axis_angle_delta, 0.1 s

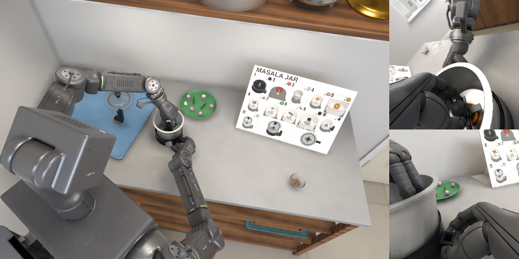R 524 131 24, 17 68 -71, 97 -25 0, 16, tips 13 23 104, 20 51 105, 5 52 105, -8 36 47, -18 35 43. L 536 210 81, -1 2 -100, -11 99 2, 21, tips 11 -23 105, 22 -58 106, 4 -55 106, -8 -35 47, -18 -35 43. Base. Camera 43 -269 1082, 45 31 -83, 62 -78 5

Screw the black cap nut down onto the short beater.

right position: 0.0 -0.1 0.0; rotation: -0.05 0.01 -1.00 0.2; gripper: 0.1; thumb: 0.4 1.8 -0.6; index: -0.2 -0.9 -0.3; middle: -0.1 -0.9 -0.4; ring: 0.0 0.0 0.0; little: 0.0 0.0 0.0
left position: -0.1 0.0 0.1; rotation: -0.01 -0.02 1.00 30.5; gripper: 2.6; thumb: 0.0 0.3 0.0; index: 0.0 -0.2 0.0; middle: 0.0 -0.2 0.0; ring: 0.0 0.1 0.1; little: 0.0 0.0 0.0
base: 0.0 0.0 0.0
